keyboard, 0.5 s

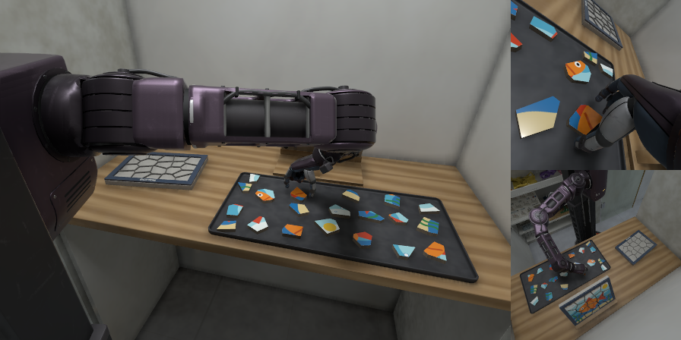R 123 455 683, -2 100 1, -81 -3 58, 42, tips 13 2 104, 13 77 105, 5 36 63, -8 33 56, -18 33 50. Base. Camera 1307, 0 50 87, 100 0 0

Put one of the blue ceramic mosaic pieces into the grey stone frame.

> a1 f12 x1
